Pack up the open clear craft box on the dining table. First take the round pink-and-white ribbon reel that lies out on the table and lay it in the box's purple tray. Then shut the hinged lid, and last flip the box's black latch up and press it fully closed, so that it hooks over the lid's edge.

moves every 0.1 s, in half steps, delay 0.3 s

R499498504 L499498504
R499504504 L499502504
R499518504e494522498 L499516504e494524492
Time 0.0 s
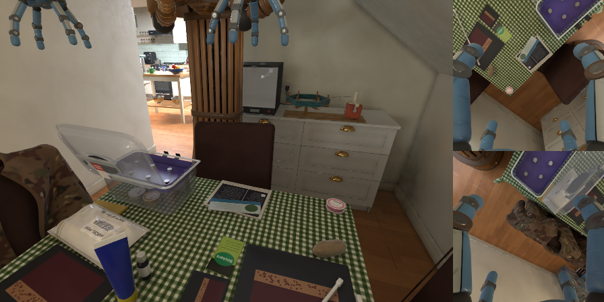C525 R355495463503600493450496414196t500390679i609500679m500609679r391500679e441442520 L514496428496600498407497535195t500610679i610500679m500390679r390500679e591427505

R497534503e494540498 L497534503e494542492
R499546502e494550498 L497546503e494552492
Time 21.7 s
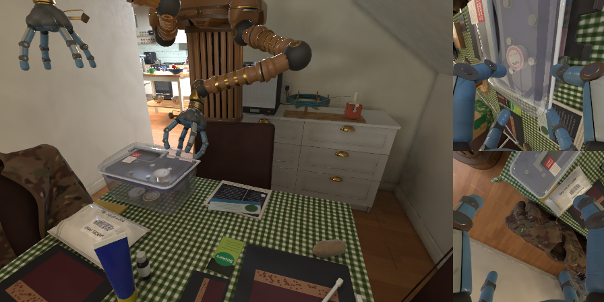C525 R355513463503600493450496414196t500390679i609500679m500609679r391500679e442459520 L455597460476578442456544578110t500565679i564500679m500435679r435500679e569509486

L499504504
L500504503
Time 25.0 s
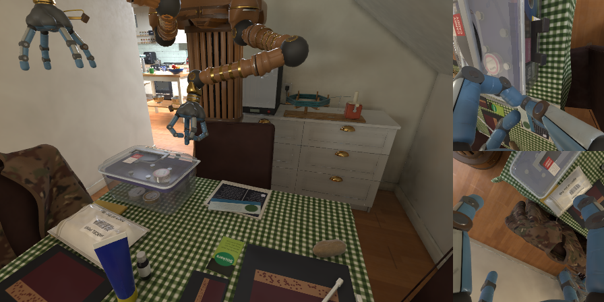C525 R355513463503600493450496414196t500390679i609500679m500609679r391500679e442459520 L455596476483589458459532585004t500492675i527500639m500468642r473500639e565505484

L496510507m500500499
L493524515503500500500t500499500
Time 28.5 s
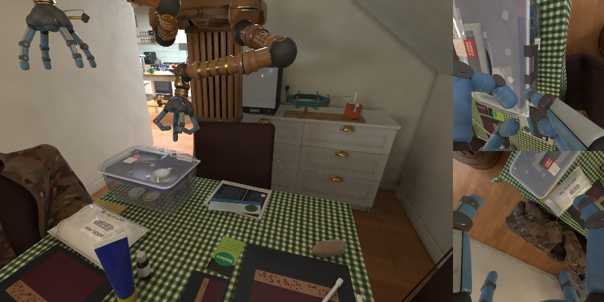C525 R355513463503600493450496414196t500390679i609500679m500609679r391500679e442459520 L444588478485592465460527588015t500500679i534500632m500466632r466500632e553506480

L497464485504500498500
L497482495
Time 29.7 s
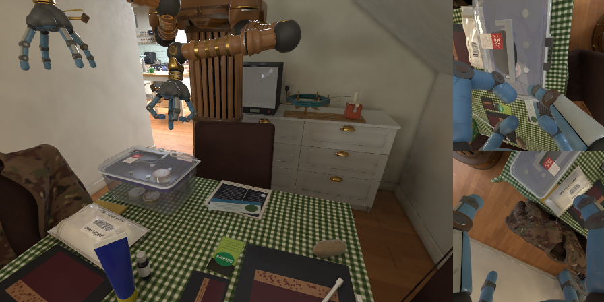C525 R355513463503600493450496414196t500390679i609500679m500609679r391500679e442459520 L444573469487595470461523589041t500520686i540500649m500460649r460500649e555492478

Li508500499
hold
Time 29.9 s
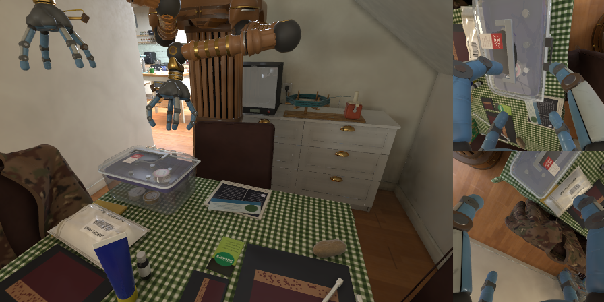C525 R355513463503600493450496414196t500390679i609500679m500609679r391500679e442459520 L444573469487595470461523589144t500579689i584500680m500416680r415500680e555492478

Lt500502499m500499500
Lt500500499
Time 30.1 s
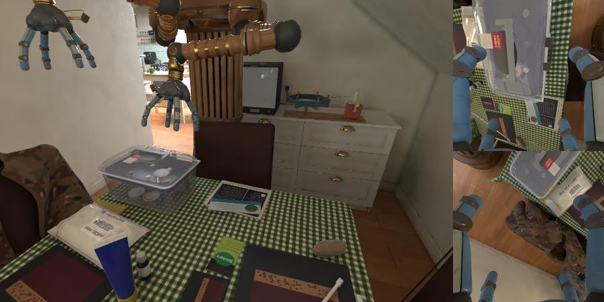C525 R355513463503600493450496414196t500390679i609500679m500609679r391500679e442459520 L444573469487595470461523589192t500605681i607500679m500393679r393500679e555492478

hold
hold
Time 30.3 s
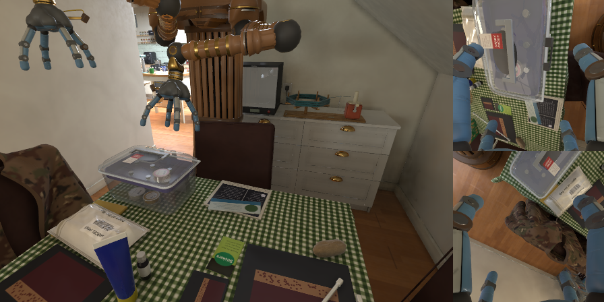C525 R355513463503600493450496414196t500390679i609500679m500609679r391500679e442459520 L444573469487595470461523589195t500610679i610500679m500391679r390500679e555492478

hold
hold
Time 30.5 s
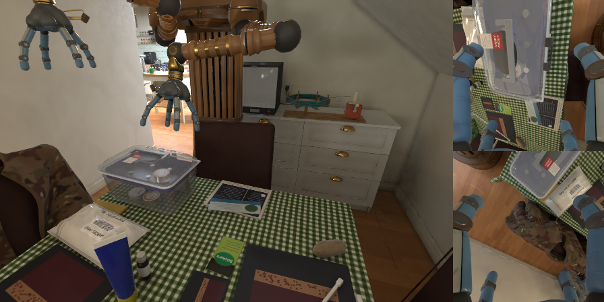C525 R355513463503600493450496414196t500390679i609500679m500609679r391500679e442459520 L444573469487595470461523589195t500610679i610500679m500390679r390500679e555492478

Lt500500501
hold
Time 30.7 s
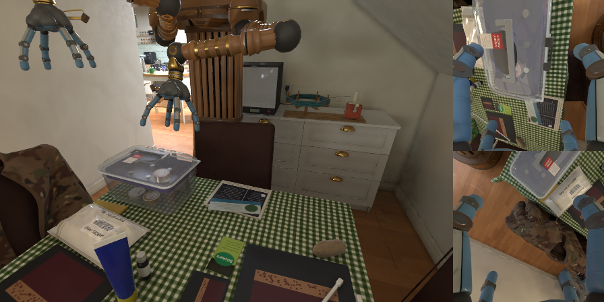C525 R355513463503600493450496414196t500390679i609500679m500609679r391500679e442459520 L444573469487595470461523589195t500610678i610500679m500390679r390500679e555492478

hold
hold
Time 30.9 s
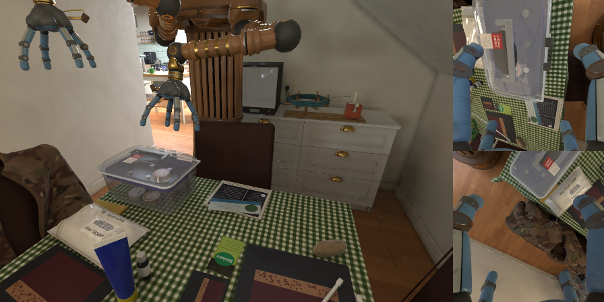C525 R355513463503600493450496414196t500390679i609500679m500609679r391500679e442459520 L444573469487595470461523589195t500610678i610500679m500390679r390500679e555492478

hold
hold
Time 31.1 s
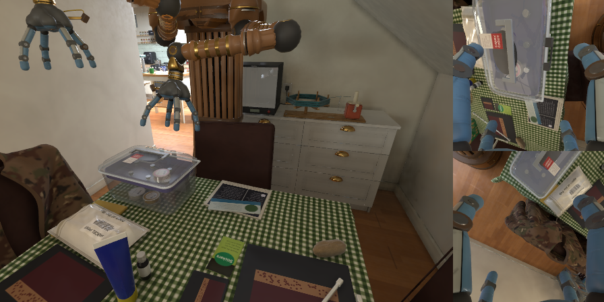C525 R355513463503600493450496414196t500390679i609500679m500609679r391500679e442459520 L444573469487595470461523589195t500610679i610500679m500390679r390500679e555492478

hold
hold
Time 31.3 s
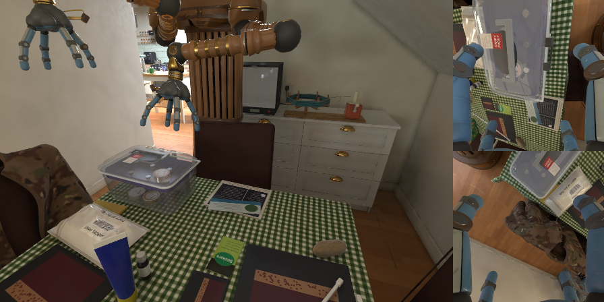C525 R355513463503600493450496414196t500390679i609500679m500609679r391500679e442459520 L444573469487595470461523589195t500610679i610500679m500390679r390500679e555492478

done
